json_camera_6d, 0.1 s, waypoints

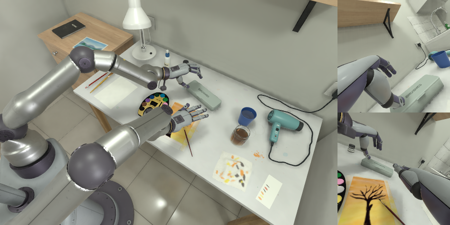R 65 50 880, 15 32 94, 84 -53 5, 34, tips 61 114 82, 33 159 105, 6 170 111, -22 160 106. L 129 -166 982, 65 35 68, -71 60 36, 68, tips 17 -9 137, 26 -93 138, 5 -94 138, -16 -95 134. Camera 1579, 0 -57 -82
{"right": {"position": [0.065, 0.050, 0.880], "rotation": [-0.515, -0.783, 0.349, 0.845, -0.533, 0.052], "gripper": 0.034, "thumb": [0.061, 0.114, 0.082], "index": [0.033, 0.159, 0.105], "middle": [0.006, 0.170, 0.111], "ring": [-0.022, 0.160, 0.106]}, "left": {"position": [0.129, -0.166, 0.982], "rotation": [0.280, 0.715, -0.640, -0.709, 0.604, 0.364], "gripper": 0.068, "thumb": [0.017, -0.009, 0.137], "index": [0.026, -0.093, 0.138], "middle": [0.005, -0.094, 0.138], "ring": [-0.016, -0.095, 0.134]}}

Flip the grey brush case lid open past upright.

{"right": {"position": [0.074, 0.043, 0.908], "rotation": [-0.635, -0.645, 0.424, 0.748, -0.651, 0.129], "gripper": 0.034, "thumb": [0.061, 0.114, 0.081], "index": [0.033, 0.159, 0.105], "middle": [0.005, 0.170, 0.111], "ring": [-0.022, 0.160, 0.106]}, "left": {"position": [0.129, -0.167, 0.981], "rotation": [0.279, 0.714, -0.642, -0.703, 0.608, 0.370], "gripper": 0.068, "thumb": [0.017, -0.009, 0.137], "index": [0.026, -0.093, 0.138], "middle": [0.005, -0.094, 0.138], "ring": [-0.016, -0.095, 0.134]}}
